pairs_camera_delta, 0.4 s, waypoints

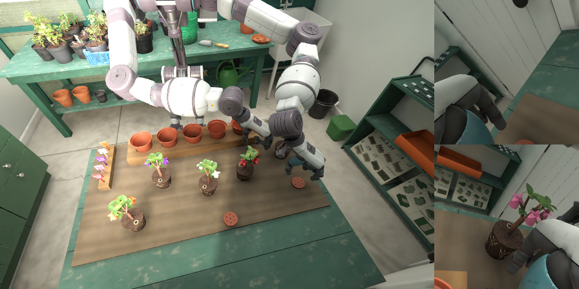R 171 -1 861, 1 65 76, 95 22 -21, 45, tips 21 13 154, 21 103 155, 8 55 93. L 326 116 763, 2 64 77, -95 -22 20, 45, tips 21 -13 153, 22 -103 154, 9 -54 92. Base. Camera 733, -1 -64 -76

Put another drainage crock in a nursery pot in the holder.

R: position x=+0 y=+13 z=+15 rotation rx=+0.1 ry=+0.2 rz=-0.1 grip=-2 thumb thumb_x=+0 thumb_y=+1 thumb_z=+0 index index_x=+0 index_y=-1 index_z=+0 middle middle_x=+0 middle_y=+0 middle_z=+0 | L: position x=+0 y=+17 z=+12 grip=-2 thumb thumb_x=+0 thumb_y=+0 thumb_z=+0 index index_x=+0 index_y=+1 index_z=+0 middle middle_x=+0 middle_y=+0 middle_z=+0 | base forward=+0 left=+0 turn_left=+0.0
